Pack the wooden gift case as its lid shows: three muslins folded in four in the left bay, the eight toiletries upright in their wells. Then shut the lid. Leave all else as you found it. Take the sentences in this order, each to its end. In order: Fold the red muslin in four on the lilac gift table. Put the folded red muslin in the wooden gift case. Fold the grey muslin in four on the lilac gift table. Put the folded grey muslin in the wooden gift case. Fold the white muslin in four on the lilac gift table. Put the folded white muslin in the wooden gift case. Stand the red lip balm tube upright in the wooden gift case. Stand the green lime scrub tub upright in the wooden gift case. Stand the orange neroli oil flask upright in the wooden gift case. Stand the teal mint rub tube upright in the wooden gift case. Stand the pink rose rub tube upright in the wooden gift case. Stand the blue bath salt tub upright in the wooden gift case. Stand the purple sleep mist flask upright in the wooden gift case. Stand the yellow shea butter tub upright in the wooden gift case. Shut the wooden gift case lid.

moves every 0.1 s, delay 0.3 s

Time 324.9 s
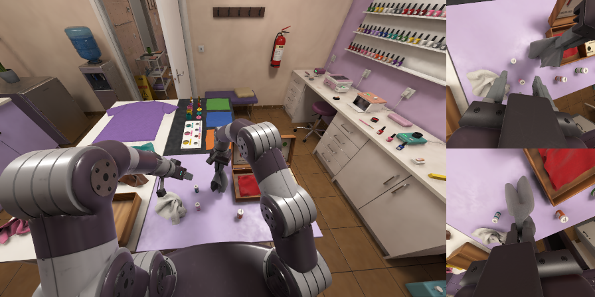C545 R493657364490599488591504458012e521562318 L457643349530586542590488459059e447543278

R501497498498509501500 L509500497506509497503e498502503
R501497498498509501500 L509500497507509497500e497503504
R501497497497509501500e502497502 L509500497507508497500e497504503
R500497497497509502500 L509501496506508497500e497505504
R501497497498509502500 L508501496506509496503e496504506
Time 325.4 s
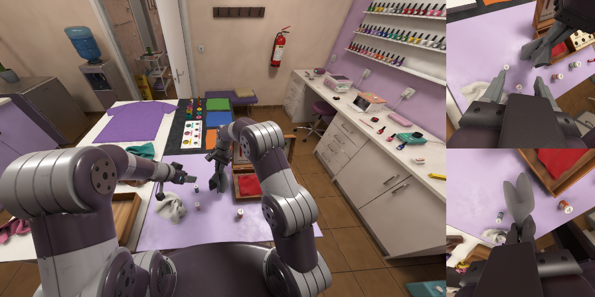C545 R493655363485598486582504444012e523561318 L461643349542578546582490444062e446544279

R501497498498508501500e502500499 L509500497507509496500e495503509
R501497498498508501500 L509500497507508497500e496502510
R501497498498509501500 L508500497507508497500
R501497498497509501500 L509500496506508497503
R500497497497509502500 L509500496506508497500
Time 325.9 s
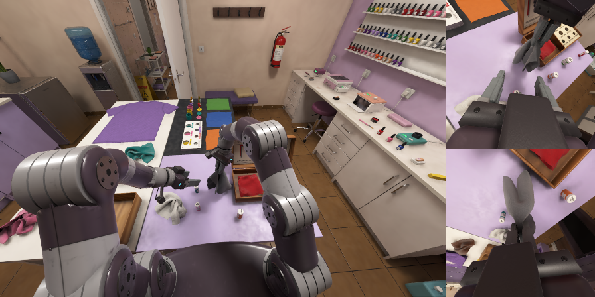C545 R493654363481597484573503432012e524561318 L465644348553570548572492431065e444546282

R500497497498509502500 L509500496507508497500
R501497498498508501500 L508500496506508497500
R501497498498507501500 L507500496506508497500
R500497499498506501500 L505500498505506497500
R501498499499504501500 L504500498503503498503
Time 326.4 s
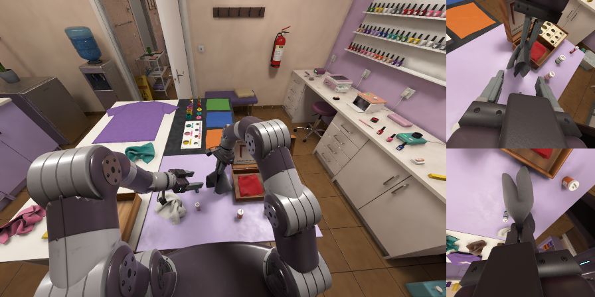C545 R493653362475595483559501419012e526560318 L470645346565561546559498419068e442550285

hold
L502499498500501500500
hold
hold
hold
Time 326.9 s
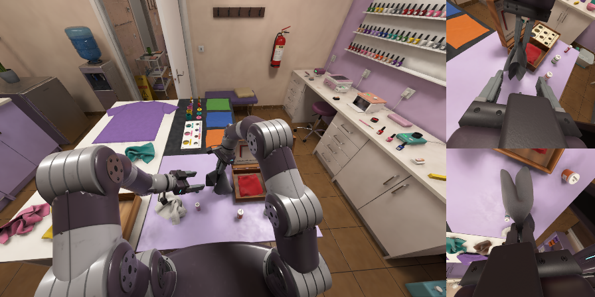C545 R493653362474595483555501417012e527559318 L472645345568557545555500416071e441552287

R500499499
L500499499
hold
hold
hold
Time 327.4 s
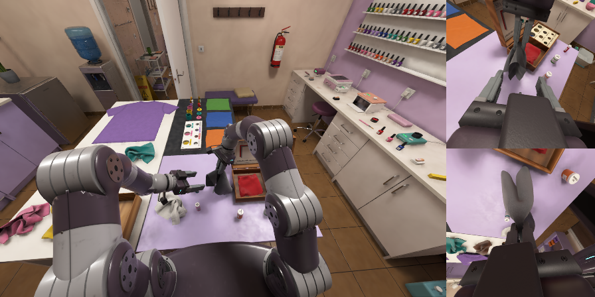C545 R493653362474595483555501417012e527559318 L472645345569557545555500416071e441552287

hold
hold
L502501500
L505502502500500500497
L508504505
